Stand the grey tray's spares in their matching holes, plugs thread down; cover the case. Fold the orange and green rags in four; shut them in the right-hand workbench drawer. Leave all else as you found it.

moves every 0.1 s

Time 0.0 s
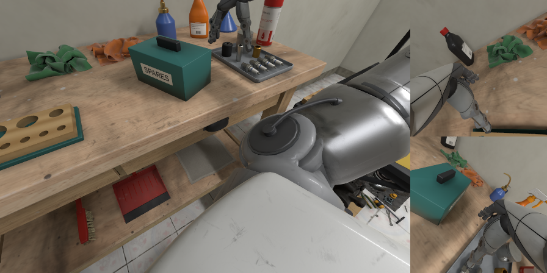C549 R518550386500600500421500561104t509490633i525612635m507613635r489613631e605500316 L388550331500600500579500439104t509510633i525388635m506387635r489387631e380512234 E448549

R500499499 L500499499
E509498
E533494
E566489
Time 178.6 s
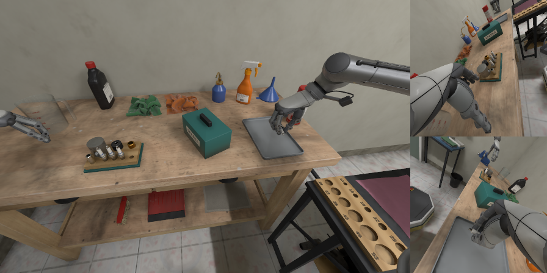C542 R570599373500600500400500505007t516538634i525560636m507561635r489547560e639539301 L367589336500600500427500431104t509510633i525388635m506387635r489387631e346549235 E492542

R467471510501512501500t501518494e491490511
R466472510501513500500t501518494e489492514
R466473509500514500500t501518494e488492515
R465474508499514502500t501518494
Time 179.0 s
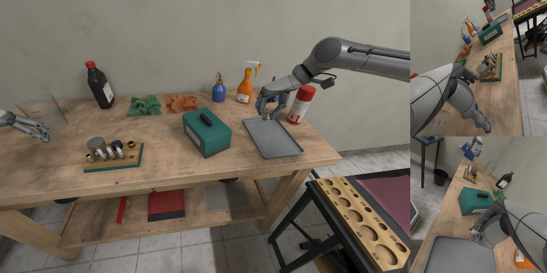C542 R555587377500600500403500524007t516538634i525560636m507561635r489547560e635535306 L367589336500600500427500431104t509510633i525388635m506387635r489387631e346549234 E492542

R463477506498514503500t501518494
R461482504497515504500t501518494
R460486503496515505500t501518494
R459490500495515506500t501518494
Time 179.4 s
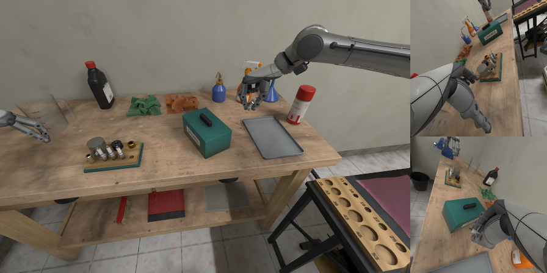C542 R538579380495600495411498545007t516538634i525560636m507561635r489547560e629533313 L367589336500600500427500431104t509510633i525388635m506387635r489387631e346549234 E492542

R459493498494515507500t501518494e483497517
R459494497493515508500t501518494
R459495497493515508500t501518494
R459496497493515508500t501518494
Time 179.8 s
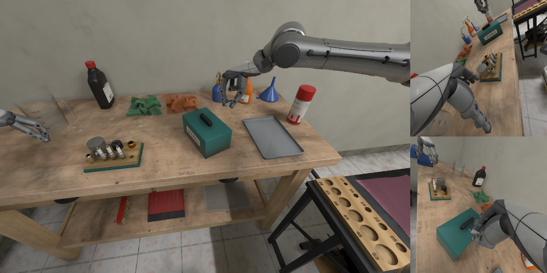C542 R519576379483598487423495564007t516538634i525560636m507561635r489547560e622532321 L367589336500600500427500431104t509510633i525388635m506387635r489387631e346549234 E492542

R459496496493515508500t501518494
R459495496493515508500t501518494
R460495496493515508500t501518494
R461496496493515508500t501518494e478505517
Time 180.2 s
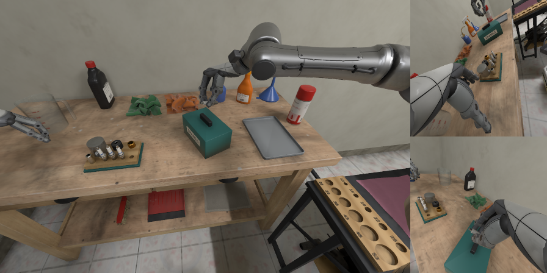C542 R500575377469593482440496580007t516538634i525560636m507561635r489547560e613533328 L367589336500600500427500431104t509510633i525388635m506387635r489387631e347549234 E492542

R462497495493514509500t501518494e478506516
R464498493494514511500t501518494
R467500491495513512500t501518494
R471502490496512513500t501518494
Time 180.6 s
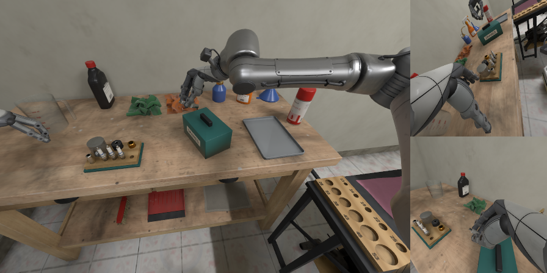C542 R483574375452585481458497591007t516538634i525560636m507561635r489547560e604538334 L367589336500600500427500431104t509510633i525388635m506387635r489387631e347549234 E492542

R474504489497512514500t501518494
R476505488498511515500t501518494
R477506487498510515500t501518494
R478507487499510516500t501518494
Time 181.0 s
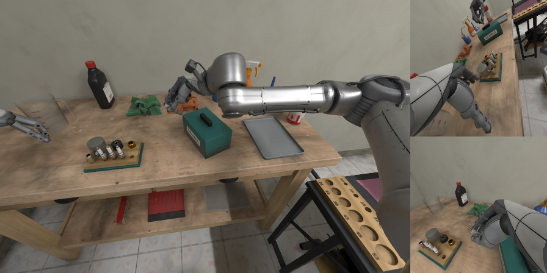C542 R471575370432573487475493597007t516538634i525560636m507561635r489547560e599554338 L367589336500600500427500431104t509510633i525388635m506387635r489387631e347549234 E492542

R479508486499510516500t501518494
R480508486499510516500t500518494e481555500
R480507486499509516500t500518494e478555497
R480508486499509516500t500518494e473556494
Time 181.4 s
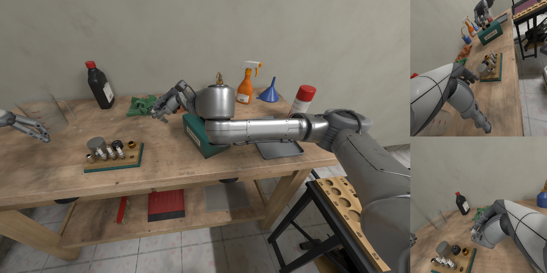C542 R461578365416555497491491599007t516538634i525560636m507561635r489547560e591577338 L367589336500600500427500431104t509510633i525388635m506387635r489387631e347549234 E492542

R479508486499510516500t500518494e469557491
R479508486499510516500t500518494e465556487
R479508486500509516500t500518494e464555482
R479511486500509516500t500518494e462553477
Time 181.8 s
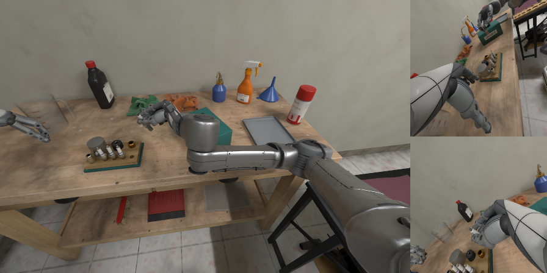C542 R451581360406534509507492599007t516538634i525560636m507561635r489547560e577601333 L367589336500600500427500431104t509510633i525388635m506387635r489387631e347549234 E492542

R478513486499510516500t500518494e461551473
R478517486499510516500t500518494e459554463
R478522487499509515500t500518494e459558451
R482527490500507512500t500518494
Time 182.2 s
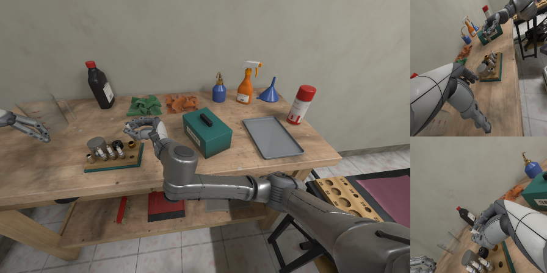C542 R441587355403512523522498597007t516538634i525560636m507561635r489547560e560624317 L368589336500600500427500431104t509510633i525388635m506387635r489387631e347549234 E492542

R487530493500506509500t500518494
R492528496500504507500t500518494i499491497
R495523497500502505500t500518494e495513482
R497517498500501503500t500518494
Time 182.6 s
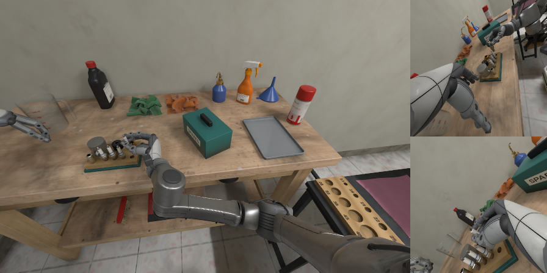C542 R436599353404502529529501596007t516538634i526560636m507561635r489547560e554635304 L368589337500600500427500431104t509510633i525388635m506387635r489387631e347549235 E492542

R498512499500501502500t500518494
Rt500518494
R501501499t500518494
Rt500518494
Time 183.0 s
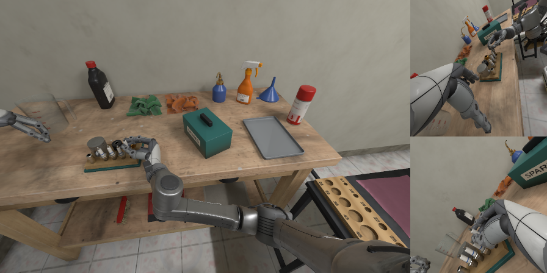C542 R436602353405500530530501595007t516538634i527560636m507561635r489547560e554637302 L368589337500600500427500431104t509510633i525388635m506387635r489387631e347549235 E492542

Rt501518494
Rt501518494
Rt501518494
R502498500t501518494
Rt501518494
Rt501518494
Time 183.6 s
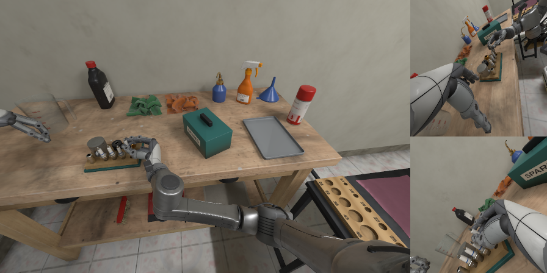C542 R436602354405500530530501595007t516538634i527560636m507561635r489547560e554637302 L368589337500600500427500431104t509510633i525388635m506387635r489387631e347549235 E492542

Rt501518493i497491496
Rt501518493
Rt501518494
R501500499499500501500t501518494
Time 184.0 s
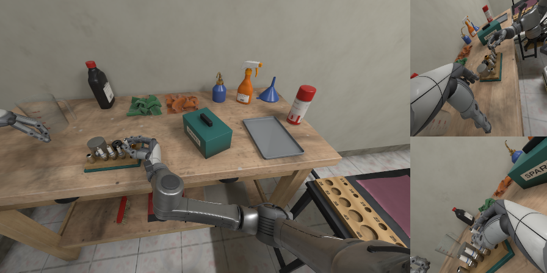C542 R436602354405500530530501595006t517538634i525560636m507561635r489547560e554637302 L368589336500600500427500431104t509510633i525388635m506387635r489387631e347549235 E492542

R502502498498500503500t501518494
R502503497498500504500t501518494
R501503498t501518494
R501503499t501518494
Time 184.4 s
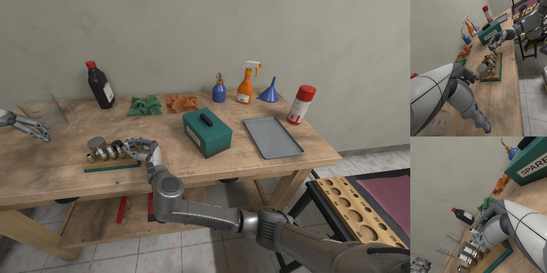C542 R436604353405497530530505595006t517538634i525560636m507561635r489547560e554638299 L368589337500600500427500431104t509510633i525388635m506387635r489387631e347549235 E492542

R501502499500500501500t501518494
R501502499t501518494
R501502499t501518494
R501502499t501518494
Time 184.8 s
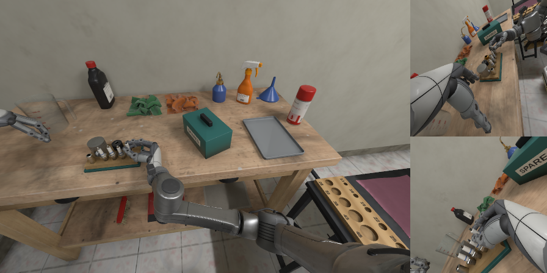C542 R436605353405497530530505595006t517538634i525560636m507561635r489547560e554639298 L368589337500600500427500431104t509510633i525388635m506387635r489387631e347549235 E492542

R501502499t501518494
R501503499t501518494e501499502
R501505500t501518494
R501507500t501518494
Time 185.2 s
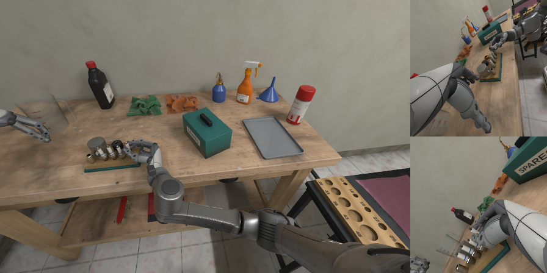C542 R436606353405496530530505595006t517539634i526561636m507562635r489547560e554639299 L368589337500600500427500431104t509510633i525388635m506387635r489387631e347549235 E492542

R501509500t501517494
R500511500t500517494
R500511500t500516494i498489496
R499511500t501515495m499491496
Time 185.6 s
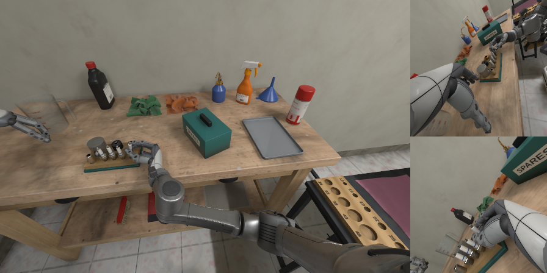C542 R436607354405495530530504595005t517541633i526561636m508562635r489547560e554639298 L367589337500600500427500431104t509510633i525388635m506387635r489387631e346549235 E492542

Rt501514495
Rt501514495
Rt501514495
Rt501514495
R497508499t501514495
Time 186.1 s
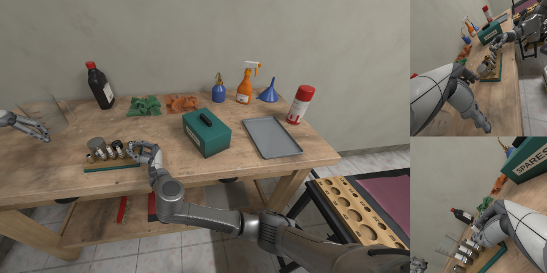C542 R436607354405495530530504595004t517542633i526561636m509562635r489547560e554639298 L367589337500600500427500431104t509510633i525388635m506387635r489387631e346549236 E492542

R497506499t501514495
R497504499t501514495
R498503499t501514495
R498502499t501514495
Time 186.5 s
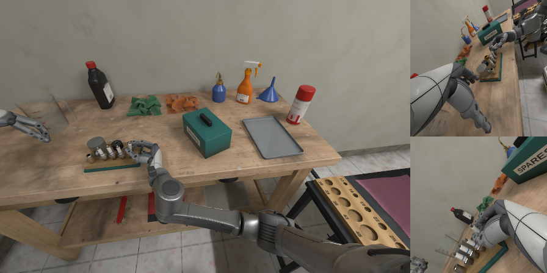C542 R436607354405496530530504595004t517541633i526561636m508562635r489547560e554639298 L367589337500600500427500431104t509510633i525388635m506387635r489387631e346549235 E492542

R498502499t501514495
R497501498t501514495
R497500498t501514495
Rt500512496i498493498
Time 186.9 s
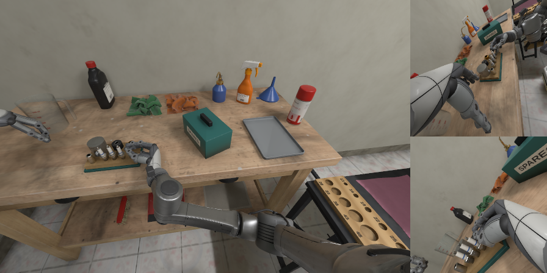C542 R435607353405497530530505595000t518547632i525556634m507555633r489547560e554639298 L368589337500600500427500431104t509510633i525388635m506387635r489387631e347549235 E492542

Rt500508497i499494498
Rt500509497
Rt500509496i499492497m499497499
Rt500509496
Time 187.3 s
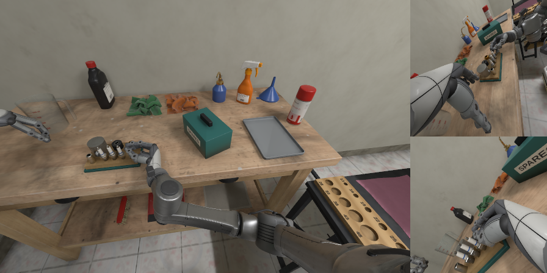C542 R435607353405496530530505595000t518547632i526556635m506555633r489547560e554639297 L368589337500600500427500431104t509510633i525388635m506387635r489387631e347549235 E492542

Rt500509497
Rt500509497
Rt499493503i499502501m501505503r500499501
Rt499496503i499499501m501501503r500497511
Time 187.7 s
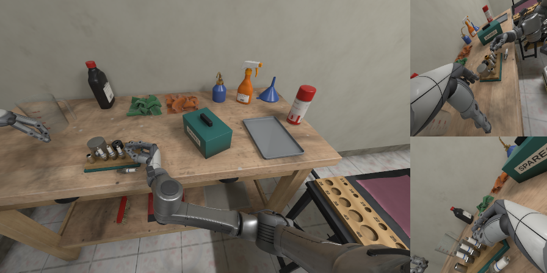C542 R435607353405497530530505595000t518545633i526557635m506556634r489546561e554639297 L368589337500600500427500431104t509510633i525388635m506387635r489387631e347549235 E492542

Rt500499502m501500502r500497511
Rt499500500i500499500m500501500
Rt501509497i499495498m500496498r500500501
Rt502515495i498492497m499493497r500500497
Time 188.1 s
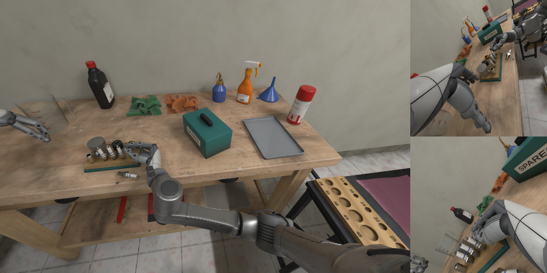C542 R435607353405497530530505595000t517544634i525556636m507556635r489544571e554639297 L368589337500600500427500431104t509510633i525388635m506387635r489387631e347549235 E492542

Rt502517494i498491497m499492497
Rt500507498i499495498m500498499r500500497
Rt500502499i499497499m500501500r500500497
Ri499498499r500500497
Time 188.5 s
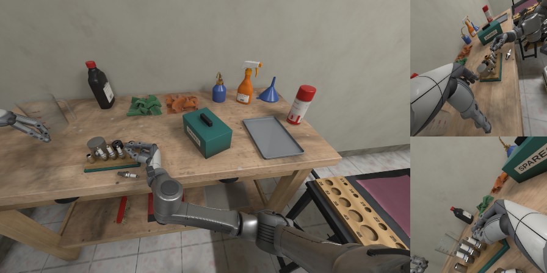C542 R435607353405497530530505595000t518546634i526556636m507554634r489544566e554639297 L368589337500600500427500431104t509510633i525388635m506387635r489387631e347549235 E492542

Rm500499500r500501498
R505494498m500499500e503497505
R510489496500500499500i500497499
R509491497
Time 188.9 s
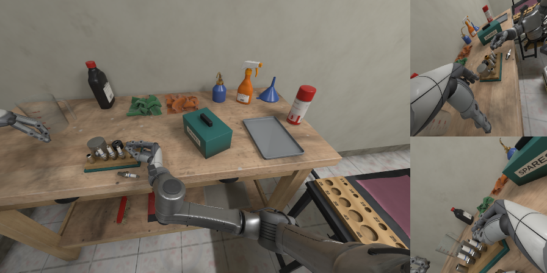C542 R438605352405497530530505595000t518545634i526556636m506554635r489545565e555639299 L368589337500600500427500431104t509510633i525388635m506387635r489387631e347549235 E492542

hold
hold
hold
R503494499500497497500t500502499i499499499m500501500r500500501
R506488500500494494500t499496500i500504500m500506500r500499503
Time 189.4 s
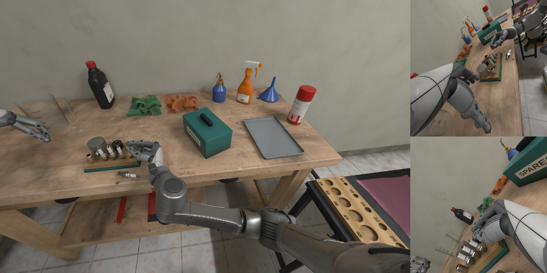C542 R438603352404499528528504596000t518545634i526556636m506554635r489545565e557638300 L368589337500600500427501431104t509510633i525388635m506387635r489387631e347549235 E492542

R509482502500491490500t498490500i500509500m500512501r500499505
R511478502500489487500t498488501i501511501m500513501r500499505e518476532
R511477501500487486500i500509500r500500504e520470535
R510478500501487486500e523460541
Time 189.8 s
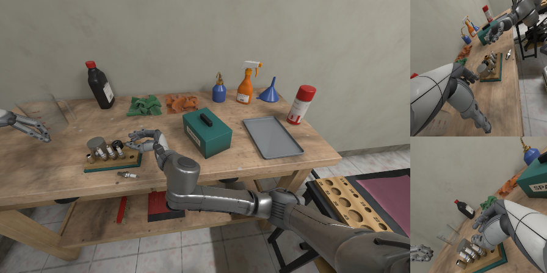C542 R442596352402516513513501599016t516534635i527566636m506567635r489543571e565628313 L368589336500600500427500431104t509510633i525388635m506387635r489387631e347549235 E492542

R508481501502487486500
R507485502503487486500
R506487502504487486500
R505489501504487486500
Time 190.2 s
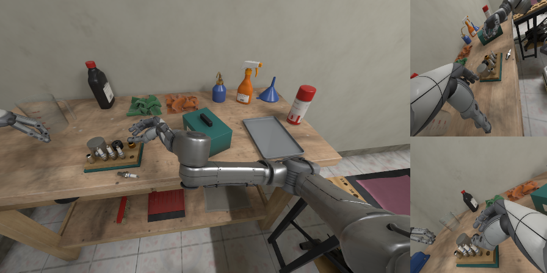C542 R444590353407536495493496600019t516533635i526568635m506568635r489544572e574608329 L368589336500600500427500431104t509510633i525388635m506387635r489387631e347549234 E492542

R505490501504487486500
R504491502505487487500e514443524
R503492502505487487500
R503493501505487487500
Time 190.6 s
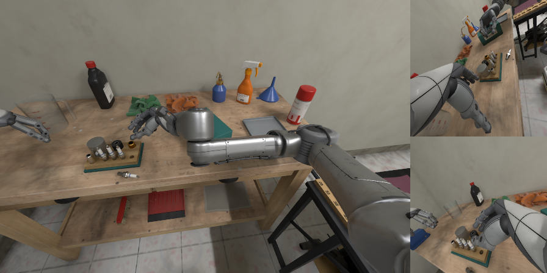C542 R446588353418554481473492596019t516533635i526568635m506568635r489544572e580584340 L368589336500600500427500431104t509510633i525388635m506387635r489387631e347549234 E492542

R503493501506487487500
R503493501506487487500
R502494500506486487500
R502495500506486488500
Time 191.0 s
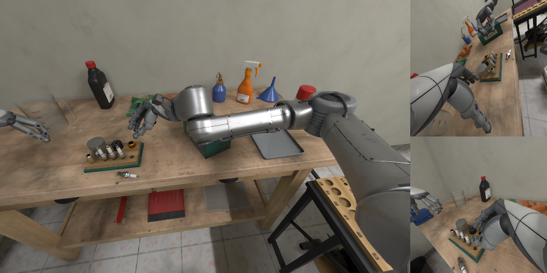C542 R447586353435571472452491587019t516533635i526568635m506568635r489544572e581561344 L368589336500600500427500431104t509510633i525388635m506387635r489387631e347549234 E492542

R502495500507486489500
R501496499507486489500
R501496498507486490500
R501496498508485491500e485453497
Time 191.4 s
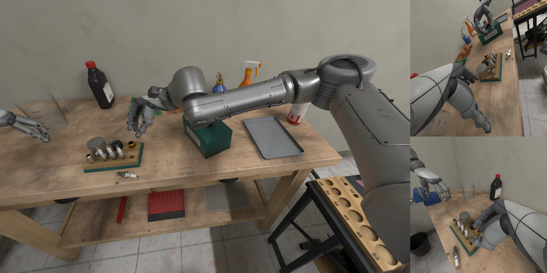C542 R448586353452581468436492576019t516533635i526568635m506568635r489544572e578541345 L368589336500600500427500431104t509510633i525388635m506387635r489387631e347549234 E492542

R501497497508485492500
R501498496508485492500
R500499495508484493500
R500499495508483494500
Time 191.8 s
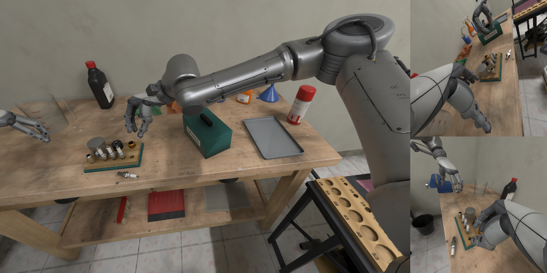C542 R448586352471591469417492555019t516533635i526568635m506568635r489544572e571525342 L368589336500600500427500431104t509510633i525388635m506387635r489387631e347549234 E492542

R500500495508483494500
R500500494508483495500
R500500493508483496500
R500500493508483497500
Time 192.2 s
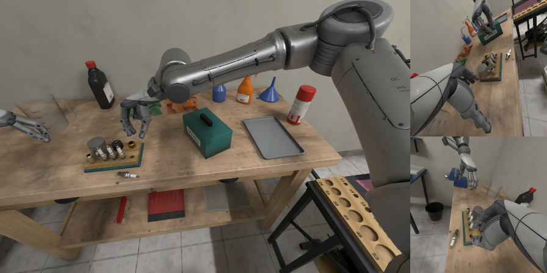C542 R448586350485596475405494532019t516533635i526568635m506568635r489544572e566521342 L368589336500600500427500431104t509510633i525388635m506387635r489387631e347549234 E492542

R500501492508482498500
R500502493507482499500
R500502493507482499500
R499502493507483499500
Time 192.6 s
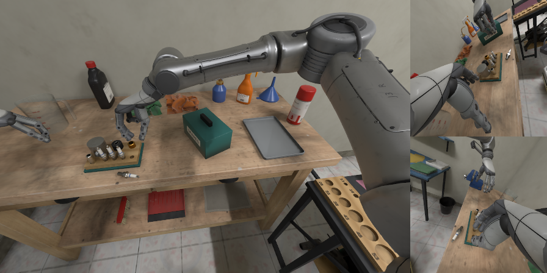C542 R448587347493598483400494504019t516533635i526568635m506568635r489544572e564527344 L368589336500600500427500431104t509510633i525388635m506387635r489387631e347549234 E492542

R499503492506483499500
R499503492506482499500
R499503493506481499500
R499503493505482500500e487510502
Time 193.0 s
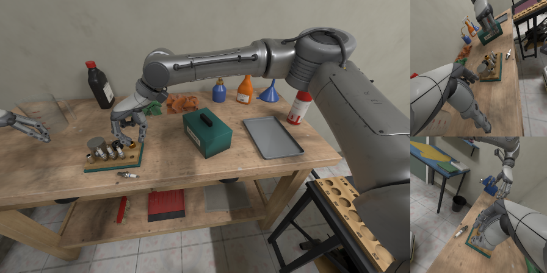C542 R447589345498600491403496477019t516533635i526568635m506568635r489544572e559532345 L368589336500600500427500431104t509510633i525388635m506387635r489387631e347549234 E492542

R499504493504482500500
R499505493504481500500
R498506493504481500500
R498506493504482499500
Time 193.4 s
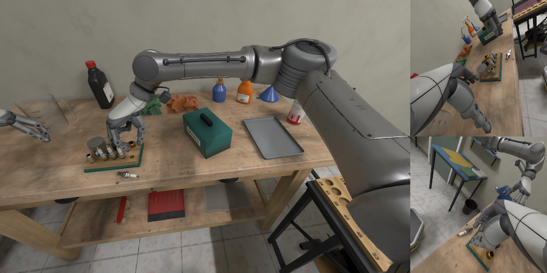C542 R446591342499600497413498450019t516533635i526568635m506568635r489544572e554537346 L368589336500600500427500431104t509510633i525388635m506387635r489387631e347548234 E492542

R497506493503482499500
R496506493502481500500
R497507494501481500500
R497508495500481500500e476512498
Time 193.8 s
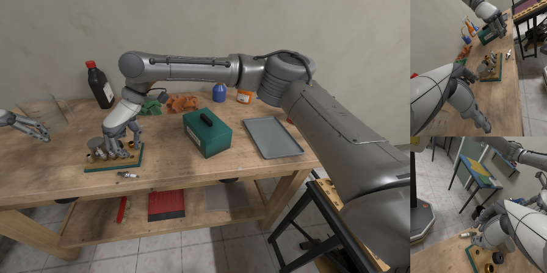C542 R445595340500600500431500428019t516533635i526568635m506568635r489544572e546543346 L368589336500600500427500431104t509510633i525388635m506387635r489387631e347548234 E492542

R496509494500481500500e474511497
R495509494500481500500e475510495
R496509494500481500500
R496510494500482500500
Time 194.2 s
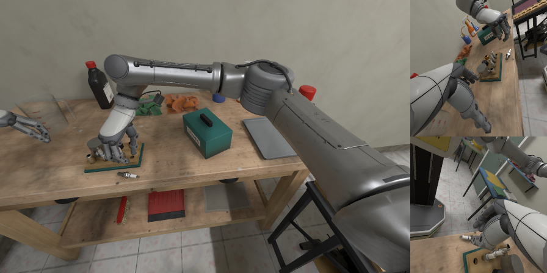C542 R442599338500600500454499411019t516533635i526568635m506568635r489544572e536547344 L368590336500600500427500431104t509510633i525388635m506387635r489387631e347549234 E492542

R496512494500481500500e473507492
R496515494501482500500e472503492
R497520495501485499500
R498524496501489499500
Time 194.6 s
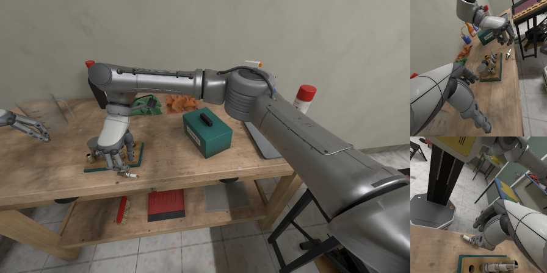C542 R440606336500600500479500402019t516533635i526568635m506568635r489544572e526550341 L368589336500600500427500431104t509510633i525388635m506387635r489387631e347548234 E492542

R500523498500494500500
R501518499
R502509499
hold
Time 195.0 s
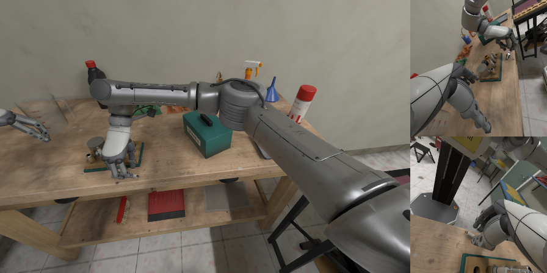C542 R440614336500600499484499401019t516533635i526568635m506568635r489544572e524555340 L368589336500600500427500431104t509510633i525388635m506387635r489387631e347548234 E492542

R501499499
hold
hold
hold
R502501499
